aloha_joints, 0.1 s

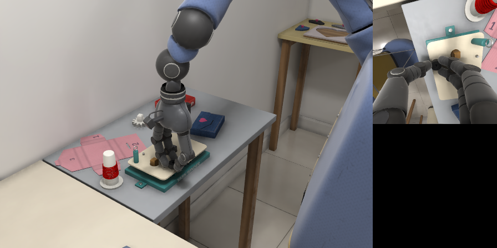R joints 143 -1 -123 125 -34 28 -131, 496 137 62, 0 0 -100, 96 -27 0, 13, tips 0 -18 176, 15 17 177, -15 18 177. Torso joints 443. Camera -22 822 653, 50 -71 -49, -82 -58 1
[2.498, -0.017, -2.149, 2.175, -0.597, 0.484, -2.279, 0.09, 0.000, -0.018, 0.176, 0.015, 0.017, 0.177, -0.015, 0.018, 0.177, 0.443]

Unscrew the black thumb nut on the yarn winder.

[2.533, -0.038, -2.181, 2.181, -0.549, 0.487, -2.695, 0.00, 0.000, 0.006, 0.164, 0.015, -0.002, 0.170, -0.015, -0.001, 0.169, 0.443]
